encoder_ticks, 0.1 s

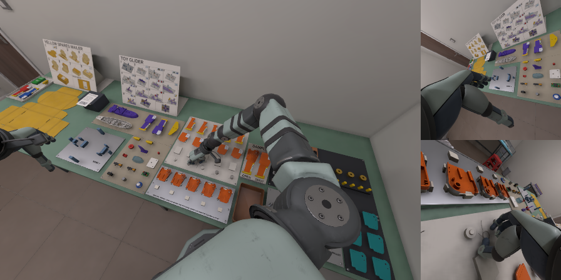R joints 87 36 35 83 -3 -14 -102, 478 -178 0, -1 0 -100, 37 93 -1, 12, tips 15 22 91, 14 57 91, 5 36 62, -8 34 56. L joints 158 28 28 113 39 -9 -16, 520 213 389, 0 0 -100, -100 0 0, 81, tips 13 10 103, 18 -89 104, 3 -89 105, -11 -90 102. Torso joints 827. Base. Head -31 54. Camera 116 -38 748, 50 -30 -81, -52 -85 0
3039,2452,2442,2996,2019,1894,886,12,15,22,91,14,57,91,5,36,62,-8,34,56,3844,2369,2367,3337,2488,1943,1867,81,13,10,103,18,-89,104,3,-89,105,-11,-90,102,827,0,0,2048,1690,2666

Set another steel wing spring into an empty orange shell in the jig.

3036,2452,2443,2992,2016,1891,884,5,14,27,91,14,52,92,5,36,62,-8,34,56,3843,2368,2367,3335,2488,1943,1867,81,13,10,103,18,-89,104,3,-89,105,-11,-90,102,827,0,0,2048,1691,2666
